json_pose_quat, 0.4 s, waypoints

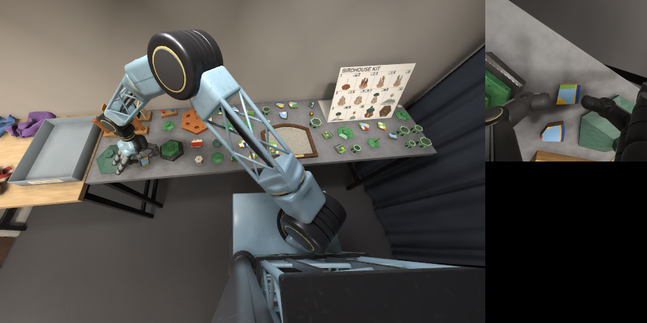R 415 708 51, -10 13 -99, -51 84 17, 46, tips 0 -35 157, 30 122 160, 0 33 160, -30 123 158. Base. Head -2 63. Camera 3 203 802, 45 -1 -89, -3 -100 0
{"arm": {"position": [0.415, 0.708, 0.051], "rotation": [0.032, 0.271, -0.959, -0.079], "gripper": 0.046, "thumb": [0.000, -0.035, 0.157], "index": [0.030, 0.122, 0.160], "middle": [0.000, 0.033, 0.160], "ring": [-0.030, 0.123, 0.158]}, "base": [0.000, 0.000, 0.000], "head": [-0.030, 1.099]}

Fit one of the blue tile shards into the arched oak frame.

{"arm": {"position": [0.413, 0.724, 0.039], "rotation": [0.027, 0.271, -0.959, -0.082], "gripper": 0.045, "thumb": [0.000, -0.036, 0.157], "index": [0.030, 0.126, 0.156], "middle": [0.000, 0.034, 0.160], "ring": [-0.030, 0.125, 0.157]}, "base": [0.000, 0.000, 0.001], "head": [-0.028, 1.099]}
